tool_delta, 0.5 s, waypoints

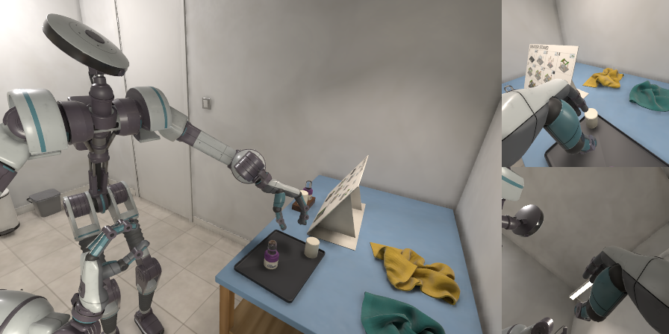R -270 414 530, 64 -34 69, -22 -94 -26, 59, tips 21 18 153, 30 97 155, 6 98 155. L 175 504 762, 23 89 -39, -91 6 -40, 58, tips 22 -19 153, 30 -97 155, 6 -97 154. Camera 640, 2 37 93, 100 -5 0

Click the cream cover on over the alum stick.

R500500499500500500499t500500500i500500500m500500500 L459447534510525474499t500500500i500499500m500499500
